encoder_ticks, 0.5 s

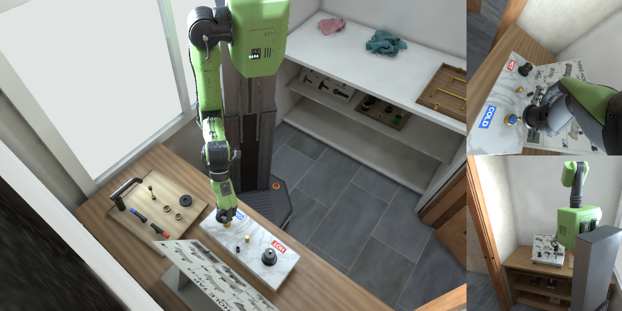R joints 3 2 116 -85 -24, 471 -185 226, -1 -27 -96, 94 32 -10, 31, tips 15 23 124, 24 69 125, 7 69 126, -11 43 56. Torso joints 932. Camera 972 -188 1160, -61 6 -79, 14 99 -3
2082,2070,3366,1081,1779,31,15,23,124,24,69,125,7,69,126,-11,43,56,932

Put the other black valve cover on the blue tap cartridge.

2022,2052,3312,1198,1738,17,17,40,120,23,61,123,6,59,122,-11,43,55,932
